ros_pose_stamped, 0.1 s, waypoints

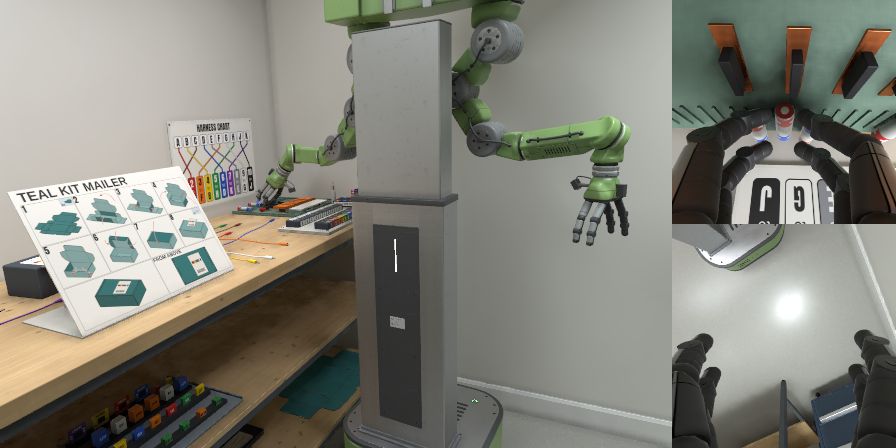R 40 -478 37, 0 0 -100, 89 -46 0, 126, tips 18 -74 147, 18 74 147, -18 74 147, -18 -74 147. L 214 804 35, -6 64 -77, -100 -10 0, 22, tips 18 19 147, 18 -19 146, -18 -19 147, -18 18 147. Base. Camera -1335 -569 370, 82 54 -22, 54 -84 -5
right_pose: {position: {x: 0.0396, y: -0.4780, z: 0.0372}, orientation: {x: -0.856, y: -0.518, z: 0.000, w: 0.001}}
right_gripper: {position: 0.1261}
right_thumb: {thumb_x: 0.0184, thumb_y: -0.0738, thumb_z: 0.1467}
right_index: {index_x: 0.0184, index_y: 0.0737, index_z: 0.1467}
right_middle: {middle_x: -0.0184, middle_y: 0.0737, middle_z: 0.1467}
right_ring: {ring_x: -0.0184, ring_y: -0.0737, ring_z: 0.1467}
left_pose: {position: {x: 0.2143, y: 0.8042, z: 0.0355}, orientation: {x: -0.696, y: 0.631, z: 0.253, w: 0.229}}
left_gripper: {position: 0.0219}
left_thumb: {thumb_x: 0.0180, thumb_y: 0.0190, thumb_z: 0.1466}
left_index: {index_x: 0.0184, index_y: -0.0189, index_z: 0.1465}
left_middle: {middle_x: -0.0184, middle_y: -0.0188, middle_z: 0.1467}
left_ring: {ring_x: -0.0184, ring_y: 0.0184, ring_z: 0.1468}
base: {forward: 0.0000, left: 0.0000, turn_left: 0.000}

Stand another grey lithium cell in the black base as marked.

right_pose: {position: {x: 0.0397, y: -0.4783, z: 0.0371}, orientation: {x: -0.856, y: -0.518, z: 0.000, w: 0.001}}
left_pose: {position: {x: 0.2131, y: 0.8047, z: 0.0346}, orientation: {x: -0.696, y: 0.632, z: 0.253, w: 0.229}}
left_gripper: {position: 0.0218}
left_thumb: {thumb_x: 0.0180, thumb_y: 0.0193, thumb_z: 0.1468}
left_index: {index_x: 0.0184, index_y: -0.0187, index_z: 0.1470}
left_middle: {middle_x: -0.0184, middle_y: -0.0185, middle_z: 0.1469}
left_ring: {ring_x: -0.0184, ring_y: 0.0187, ring_z: 0.1469}
base: {forward: 0.0000, left: 0.0000, turn_left: 0.001}
